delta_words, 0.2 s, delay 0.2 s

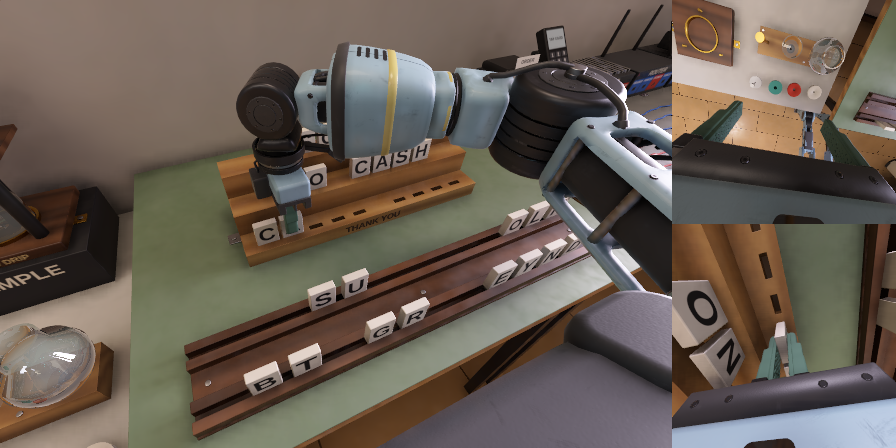R -78 372 362, -1 100 0, 40 0 -92, 11. L -463 174 20, 0 100 0, 91 0 41, 110. Base. Head -24 46. Camera 1291, 0 72 69, 100 0 0

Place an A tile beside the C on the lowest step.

R down 1 open 13 B500500500
